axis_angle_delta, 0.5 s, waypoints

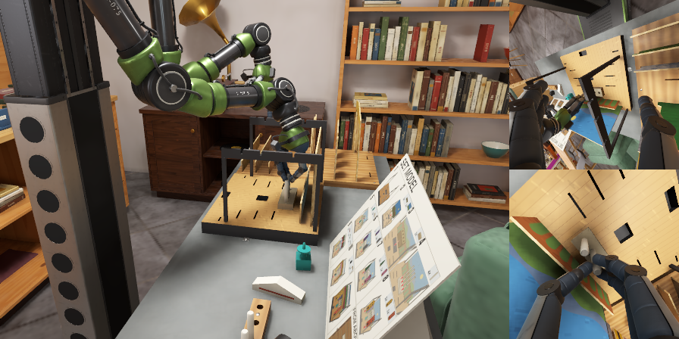R 451 161 100, -8 6 -99, -86 50 10, 0, tips 0 -10 146, 12 6 147, -12 8 147. L 318 379 249, 0 -56 -83, 36 77 -53, 126, tips 0 75 146, 12 -74 147, -12 -75 147. Base. Camera 564 -845 529, -19 91 -38, 98 21 0

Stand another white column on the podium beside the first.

right position: -0.1 0.0 -0.8; thumb: 0.0 0.4 -0.1; index: 0.0 -0.3 -0.1; middle: 0.0 -0.4 -0.1
left position: 0.0 0.0 0.0; rotation: 0.83 -0.56 -0.06 0.1; thumb: 0.0 0.0 0.0; index: 0.0 0.0 0.0; middle: 0.0 0.0 0.0
base: 0.0 0.0 0.0
